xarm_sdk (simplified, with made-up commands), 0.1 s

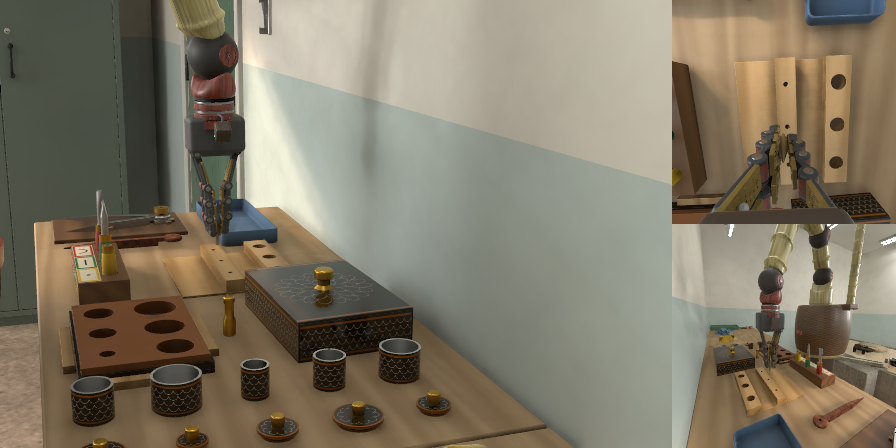R 511 304 92, 1 1 -100, 100 8 1, 8. Camera 345 -1112 449, 25 94 -25, 97 -25 1
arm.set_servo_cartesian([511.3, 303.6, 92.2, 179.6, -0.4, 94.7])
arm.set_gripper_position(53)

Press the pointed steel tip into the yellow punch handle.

arm.set_servo_cartesian([469.9, 278.0, 119.7, 180.1, -0.2, 94.6])
arm.set_gripper_position(0)
